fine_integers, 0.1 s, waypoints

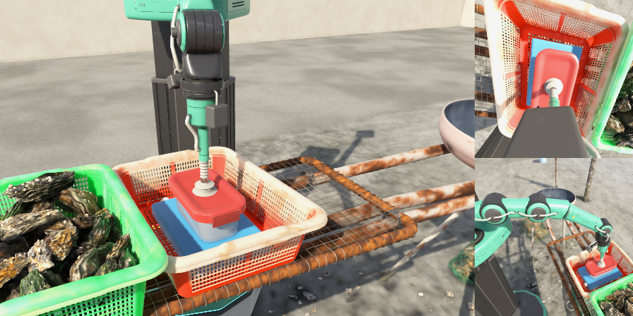R 576 328 98, 7 1 -100, 88 -48 6, 0. Camera 1137 578 449, -86 -29 -42, -32 95 0
57616,32765,9777,26748,15936,1078,0

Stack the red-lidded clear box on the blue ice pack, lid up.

57679,32927,9692,26721,15931,1072,4000
